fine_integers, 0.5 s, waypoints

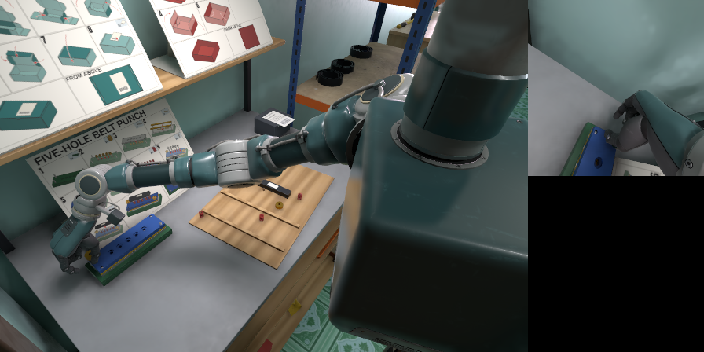R 665 -21 68, 0 0 -100, 43 90 0, 13, tips 19 28 124, 15 69 125, 6 43 74, -10 40 66, -22 39 59. Base. Camera 142 264 736, 20 -73 -66, -96 -29 3
66516,-2105,6810,6857,30628,-9,1303,1899,2807,12376,1494,6883,12487,617,4337,7406,-983,4019,6590,-2152,3941,5933,0,0,0

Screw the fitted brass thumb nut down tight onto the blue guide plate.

66711,-5401,6824,6884,30632,7,1626,1546,2531,12432,1475,6901,12484,606,4334,7344,-992,4027,6540,-2111,3950,5897,10,13,-11
